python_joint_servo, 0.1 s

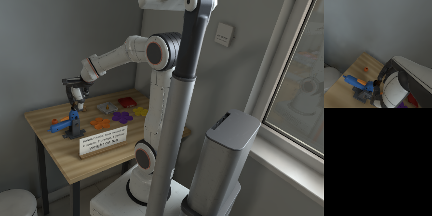R joints 11 -2 126 -16 23 10, 578 -90 154, 0 1 -100, 95 -30 -1, 10, tips 25 44 155, 25 89 157, 9 62 105, -14 57 94, -30 55 84. Torso joints 447. Base. Camera -293 641 859, 42 -75 -50, -81 -56 16
arm.servo_j([0.188, -0.029, 2.190, -0.284, 0.402, 0.172])
arm.gripper.move(0.010)
arm.move_thumb(0.025, 0.044, 0.155)
arm.move_index(0.025, 0.089, 0.157)
arm.move_middle(0.009, 0.062, 0.105)
arm.move_ring(-0.014, 0.057, 0.094)
arm.move_little(-0.030, 0.055, 0.084)
torso.move(0.447)
base.move(0.000, 0.000, 0.000)

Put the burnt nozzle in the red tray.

arm.servo_j([0.129, -0.024, 2.179, -0.614, 0.488, 0.603])
arm.move_index(0.025, 0.090, 0.157)
arm.move_middle(0.009, 0.062, 0.106)
arm.move_ring(-0.014, 0.058, 0.094)
